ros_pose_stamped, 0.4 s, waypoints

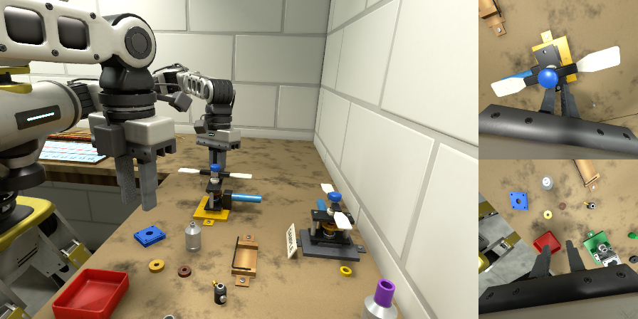R 391 -189 1023, 0 0 -100, 91 -41 0, 29. L 465 120 939, 0 -9 -100, -83 55 -5, 12. Base. Camera 553 -536 1210, -5 94 -33, 100 6 3
right_pose: {position: {x: 0.3912, y: -0.1887, z: 1.0226}, orientation: {x: -0.840, y: -0.543, z: -0.001, w: 0.002}}
right_gripper: {position: 0.0294}
left_pose: {position: {x: 0.4649, y: 0.1205, z: 0.9385}, orientation: {x: 0.471, y: -0.881, z: 0.040, w: 0.023}}
left_gripper: {position: 0.0119}
base: {forward: 0.0000, left: 0.0000, turn_left: 0.000}

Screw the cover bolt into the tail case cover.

right_pose: {position: {x: 0.3912, y: -0.1885, z: 1.0223}, orientation: {x: -0.840, y: -0.543, z: -0.001, w: 0.002}}
left_pose: {position: {x: 0.4644, y: 0.1196, z: 0.9376}, orientation: {x: 0.473, y: -0.880, z: 0.042, w: 0.027}}
left_gripper: {position: 0.0000}
